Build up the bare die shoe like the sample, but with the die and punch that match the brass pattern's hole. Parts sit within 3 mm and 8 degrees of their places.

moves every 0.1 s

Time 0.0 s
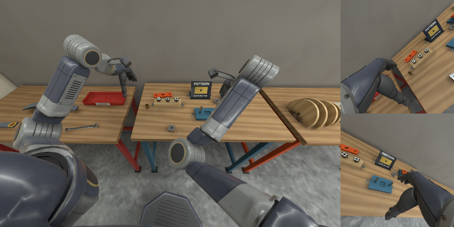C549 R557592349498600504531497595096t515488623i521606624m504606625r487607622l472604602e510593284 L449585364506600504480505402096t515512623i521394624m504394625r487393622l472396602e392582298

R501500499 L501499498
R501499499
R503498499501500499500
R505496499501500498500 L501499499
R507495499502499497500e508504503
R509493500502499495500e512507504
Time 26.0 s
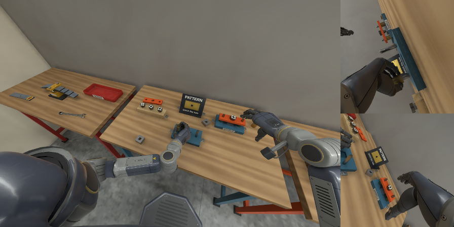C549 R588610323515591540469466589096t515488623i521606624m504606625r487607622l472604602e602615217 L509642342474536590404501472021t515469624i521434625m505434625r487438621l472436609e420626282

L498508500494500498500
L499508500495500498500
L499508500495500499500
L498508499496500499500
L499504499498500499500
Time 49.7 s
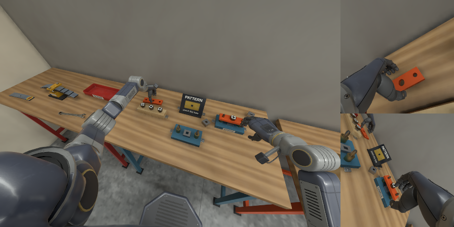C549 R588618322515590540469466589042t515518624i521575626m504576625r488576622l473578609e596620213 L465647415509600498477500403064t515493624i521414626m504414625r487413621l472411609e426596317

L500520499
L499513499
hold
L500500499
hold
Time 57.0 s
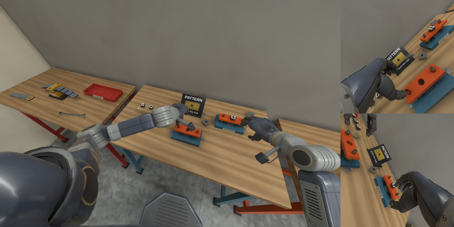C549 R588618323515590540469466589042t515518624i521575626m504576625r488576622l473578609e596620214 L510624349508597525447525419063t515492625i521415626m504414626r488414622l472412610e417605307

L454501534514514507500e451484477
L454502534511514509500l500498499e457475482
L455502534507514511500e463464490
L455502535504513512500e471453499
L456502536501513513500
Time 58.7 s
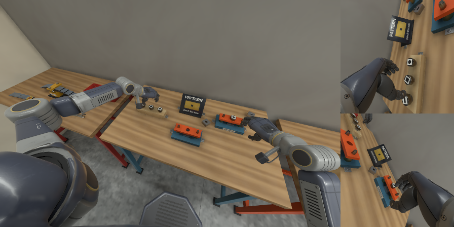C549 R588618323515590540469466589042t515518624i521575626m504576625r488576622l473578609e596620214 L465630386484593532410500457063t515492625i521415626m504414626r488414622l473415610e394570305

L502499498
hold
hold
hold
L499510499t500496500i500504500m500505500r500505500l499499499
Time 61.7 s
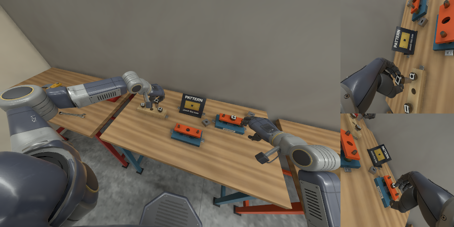C549 R588618323515590540469466589042t515518624i521575626m504576625r488576622l473578609e596620214 L479618374482593532413500450026t515474624i522433625m505432625r488438622l472437609e397560308

L550492459499494500500e525490521
L550495458499494500500
L551494458500495500500
L551495458500495499500e544499526
L550497459500494499500e551498525
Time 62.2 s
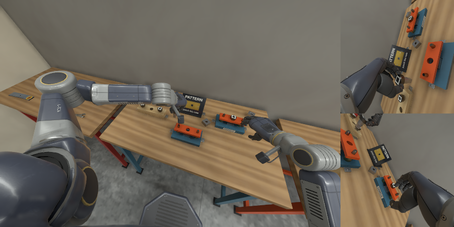C549 R588617323515590540469466589042t515518624i521575626m504576625r488576622l473578609e596619214 L507614352479593530419500442026t515474624i522433625m505432625r488438622l472437609e415557321

L547502460500494500500e558501522
L543509463499495500500e556507517
L528516475500496500500
L513519487500497500500
L503514496
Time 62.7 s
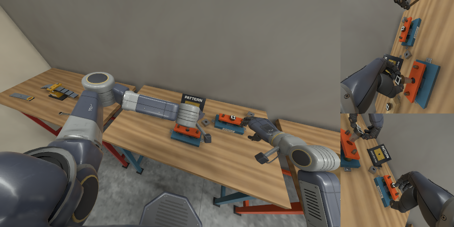C549 R588618323515590540469466589042t515518624i521575626m504576625r488576622l473578609e595620214 L522622339476593528423500436026t515474624i522433625m505432625r488438622l472437609e438562328

L499507499
hold
L499500499
hold
Lt503478494m500508497
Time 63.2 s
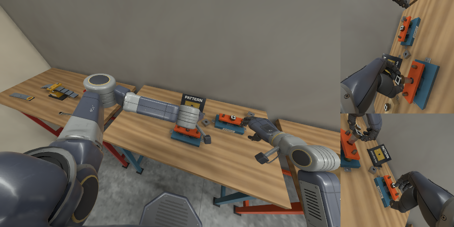C549 R588618323515590540469466589042t515518624i521575626m504576625r488576622l473578609e595620213 L523624338477593528423500436026t515474624i522433625m505432625r488438622l472437609e439563328

hold
hold
hold
hold
L498499499
hold
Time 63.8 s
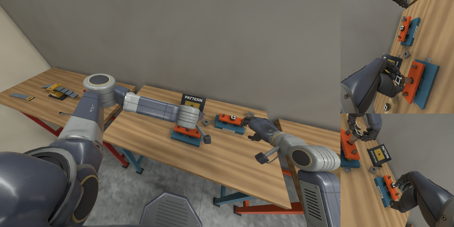C549 R588618323515590540469466589042t515518624i521575626m504576625r488576622l473578609e595620213 L523624338477593527423500436026t516474624i522433625m504433625r488438622l472437609e439563328

hold
hold
L498500499
L497502499501502500500
L497503499501503500500
L498503499
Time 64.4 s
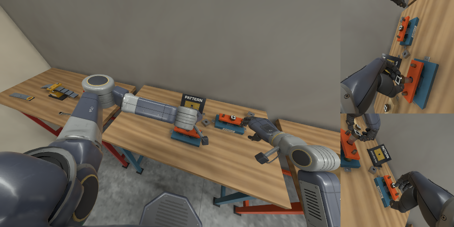C549 R588618323515590540469466589042t515518624i521575626m504576625r488576622l473578609e595620213 L522625338477593529422500438026t516474624i522433625m504433625r488438622l472437609e437564328

L499504499t501478493
L499504499
L499504499
L499504500
L499504499
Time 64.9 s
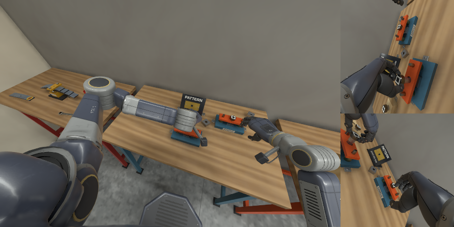C549 R588618323515590540469466589042t515518624i521575626m504576625r488576622l473578609e595620213 L522628339477593529422500438026t516474624i522433625m504433625r488438622l472437609e437566328

L499504499e501500500
L499504499
L499504499
L499504498
L499504499
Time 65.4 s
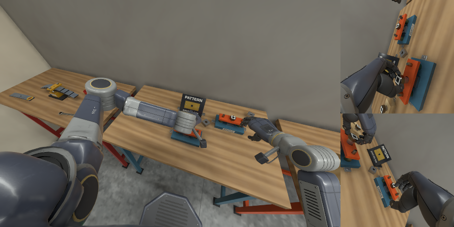C549 R588618323515590540469466589042t515518624i521575626m504576625r488576622l473578609e595620213 L522631339477593529422500438026t516474624i522433625m504433625r488438622l472437609e438567328

L499505499
L499498499
L498498500
hold
hold
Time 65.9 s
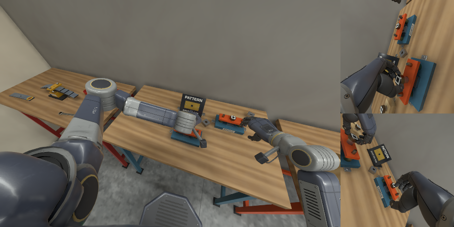C549 R588618323515591540469466589042t515518624i521575626m504576625r488576622l473578609e595620213 L522631338477593529422500438026t516474624i522433625m504433625r488438622l472437609e438567328

hold
hold
L499498499
L499497500
L499497500
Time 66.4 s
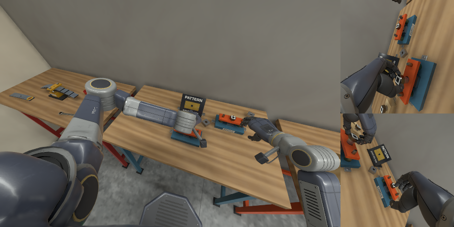C549 R588618323515590540469466589042t515518624i521575626m504576625r488576622l473578609e595620213 L522631339477593529422500438026t516474624i522433625m504433625r488438622l472437609e438567328

L499497499501499500500
L500498499502499501500
hold
L500501499
L499503499
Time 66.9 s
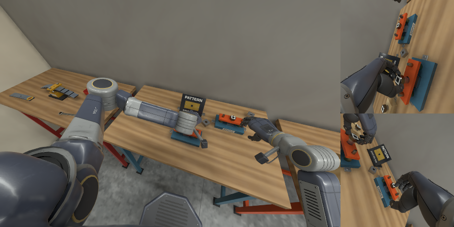C549 R588618323515590540469466589042t515518624i521575626m504576625r488576622l473578609e595620213 L522631339476592530422500437026t516474624i522433625m504433625r488438622l472437609e439567328

L499504499
L499504499
L499499499
hold
hold
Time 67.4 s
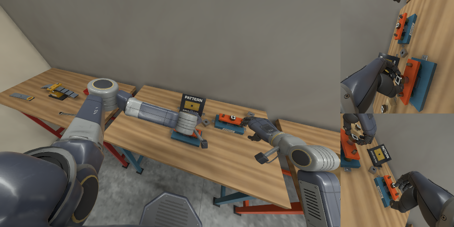C549 R588618323515590540469466589042t515518624i521575626m504576625r488576622l473578609e595620214 L522631339476592530422500437026t516474624i522433625m504433625r488438622l472437609e439568328

hold
hold
hold
hold
L498498499
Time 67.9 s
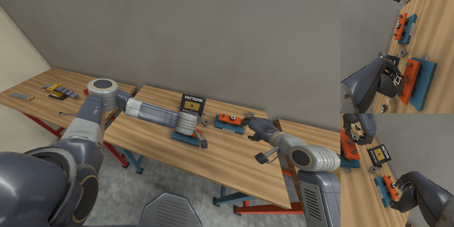C549 R588618323515590540469466589042t515518624i521575626m504576625r488576622l473578609e595620213 L522631339476592530422500437026t516474624i522433625m504433625r488438622l472437609e439568328

L498497499
L499497499501500499500
L499497499
L499499498501500499500
L499500499
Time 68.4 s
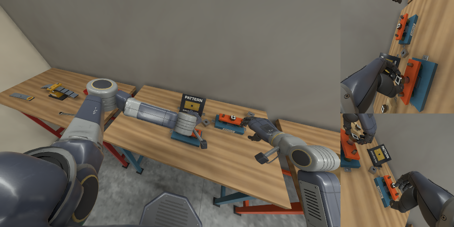C549 R588618323515590540469466589042t515518624i521575626m504576625r488576622l473578609e595620213 L522631339477592531422502437026t516474624i522433625m504433625r488438622l472437609e438568328

L499502499
L499503499
L499504499
L498505499
L498499500
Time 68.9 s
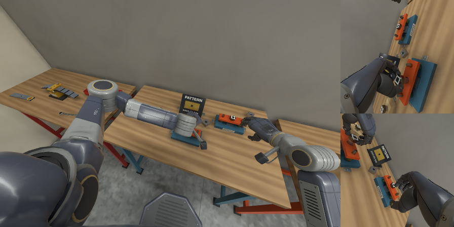C549 R588618323515590540469466589042t515518624i521575626m504576625r488576622l473578609e595620214 L522631339478592532422503437026t515474624i522433625m504432625r488438622l472437609e439569328

L498498500
hold
hold
hold
hold
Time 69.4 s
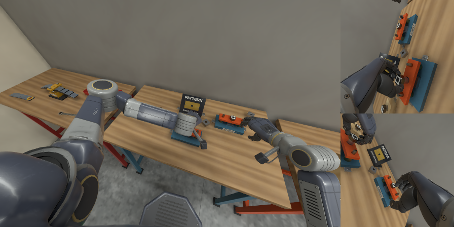C549 R588618323515590540469466589042t515518624i521575626m504576625r488576622l473578609e595620214 L522631339477592531422502437026t515474624i522433625m504432625r488438622l472437609e438568328

L499499499500500499500
L499499499499500498500
L498498499499500498500
L498497499499500498500
L499498499499500498500
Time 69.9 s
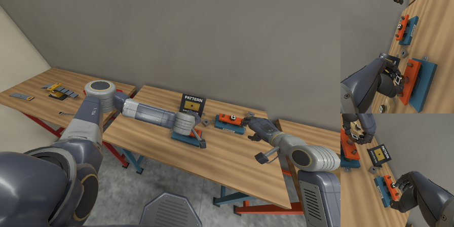C549 R588618323515590540469466589042t515518624i521575626m504576625r488576622l473578609e595620213 L522631339480593530422503437026t515474624i522433625m504432625r488438622l472437609e437569328

hold
L499501499
L499502499
L499502499
L499503499
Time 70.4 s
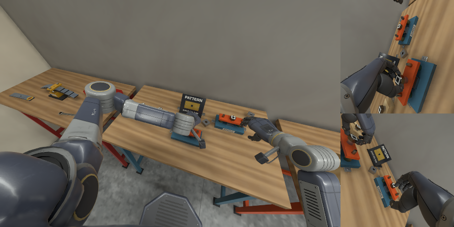C549 R588618323515590540469466589042t515518624i521575626m504576625r488576622l473578609e595620213 L522632338481594529422504437026t515474624i522433625m504432625r488438622l472437609e436570327

L499504499
L499504499
L499503499
L499503499
L499504499
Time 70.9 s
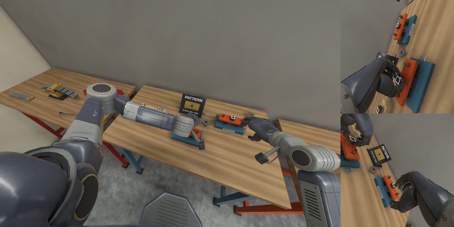C549 R588618323515590540469466589042t515518624i521575626m504576625r488576622l473578609e595620213 L522635338481594529422504437026t515474624i522433625m504432625r488438622l472437609e436572327

L499504499
L499504499
L500504499t503478493i498516495m501509496
L500503499
hold
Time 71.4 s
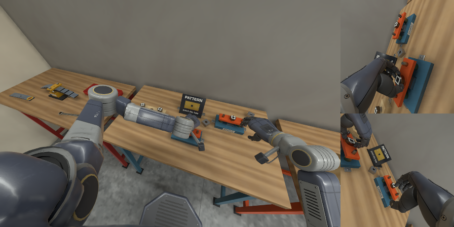C549 R588618323515590540469466589042t515518624i521575626m504576625r488576622l473578609e595620213 L522637339481594529422504437026t516474624i521433625m505433625r488438622l472437609e437573327

L499499499
hold
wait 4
Lt501483495i499512497m500506498
L499499499t500494499i500504499m500502499
Lt500501500i500499500m500499500r500499500l500499500
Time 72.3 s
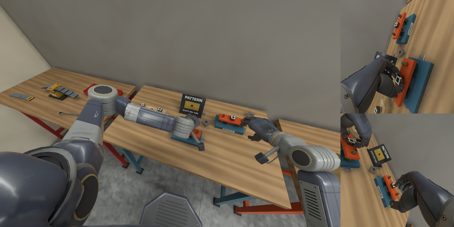C549 R588618323515590540469466589042t515518624i521575626m504576625r488576622l473578609e595620213 L522637338481594529422504437027t516475624i521432626m505432625r488438622l472437609e436573327

Lt500502500i500498500m500498500r500497500l500497500
L499498500t500503500i500497500m500497500r500496500l500496500
L498496499t500504500i500496500m500496500r500495500l500495500
L494485498t500506500i500494500m500494500r500489500l500488500
L488473496m500496500r500490500
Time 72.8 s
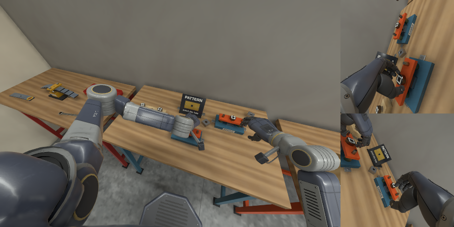C549 R588618323515590540469466589042t515518624i521575626m504576625r488576622l473578609e595620213 L521634338481594529422504437038t516480624i521426626m504427625r488431622l472429609e435572327

L472467493i500498500
L457466489e456475490
L449466488l500499500
L449469487t499500500
L457474489
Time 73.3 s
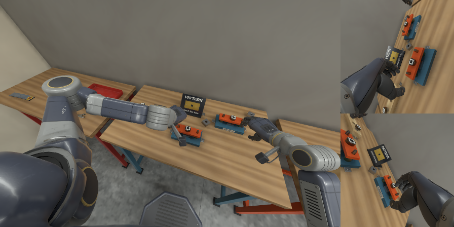C549 R588618323515590540469466589042t515518624i521575626m504576625r488576622l473578609e596620214 L500616333481594530422504437043t515483624i521424626m504425625r488424622l472422609e413560320

L468481491e464484477
L482489495
L493495498
hold
hold
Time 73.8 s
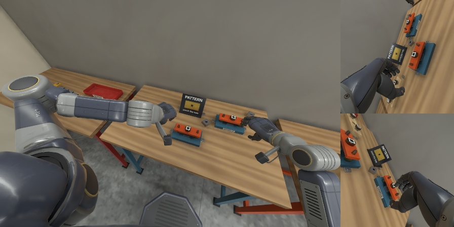C549 R588618323515590540469466589042t515518624i521575626m504576625r488576622l473578609e596620214 L491610331481594529422504437043t515483624i521424626m504425625r488424622l472422609e402555313

hold
hold
hold
hold
hold
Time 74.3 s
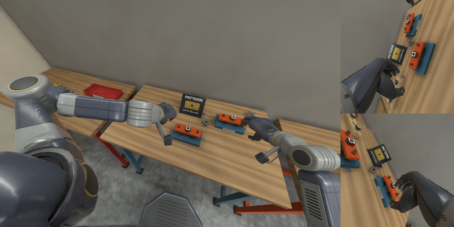C549 R588618323515590540469466589042t515518624i521575626m504576625r488576622l473578609e596620214 L491610331481594529422504437043t515483624i521424626m504425625r488424622l472422609e403555313

hold
hold
hold
hold
hold
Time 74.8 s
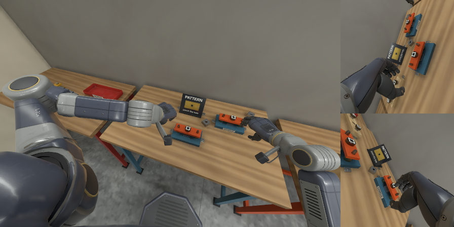C549 R588618323515590540469466589042t515518624i521575626m504576625r488576622l473578609e596620214 L491610331481594529422504437043t515483624i521424626m504425625r488424622l472422609e403555313

done
